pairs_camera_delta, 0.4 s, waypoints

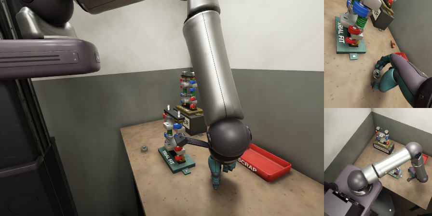R 167 216 459, 6 95 31, 35 -31 89, 44, tips 15 18 124, 24 76 125, 6 76 125, -10 40 66, -21 39 59. Base. Camera 372, -6 -95 -30

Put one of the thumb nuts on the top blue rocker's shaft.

position x=+1 y=+1 z=+1 rotation rx=+0.0 ry=+0.1 rz=-0.1 grip=-21 thumb thumb_x=+0 thumb_y=+12 thumb_z=+0 index index_x=+0 index_y=-12 index_z=+0 middle middle_x=+0 middle_y=-11 middle_z=+0 ring ring_x=+0 ring_y=+0 ring_z=+1 little little_x=+0 little_y=+0 little_z=+0
